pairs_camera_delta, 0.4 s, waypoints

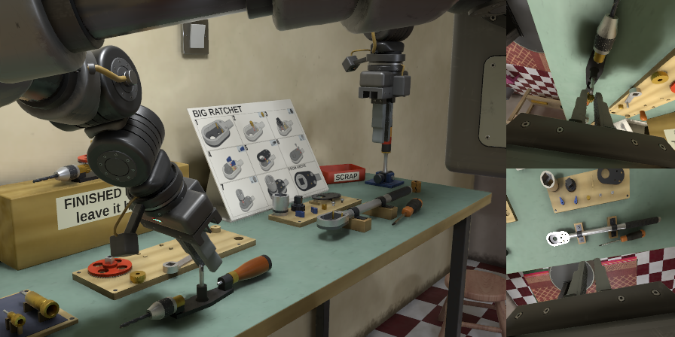R 242 -62 1007, 0 98 21, 62 -16 77, 14. L -63 123 724, 38 72 58, -74 -14 66, 14. Camera 1033, 0 -98 -20

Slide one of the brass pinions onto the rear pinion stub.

R: position x=+0 y=+0 z=+0 rotation rx=+0.0 ry=+0.0 rz=-0.1 | L: position x=+1 y=+11 z=+1 rotation rx=-0.6 ry=-1.2 rz=-0.5 grip=-4
